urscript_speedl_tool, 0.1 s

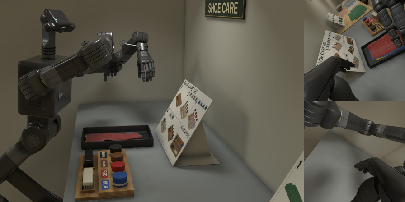R -219 329 1732, 0 100 3, 6 -3 100, 96, tips 15 -12 123, 21 106 124, 4 106 125, -13 107 122, -28 103 103. L -48 350 1817, 0 100 -2, -28 2 96, 96, tips 15 12 123, 21 -105 124, 4 -106 125, -13 -107 122, -28 -105 102. Base. Camera 602, 0 25 97, 100 0 0

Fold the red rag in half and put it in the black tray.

halt
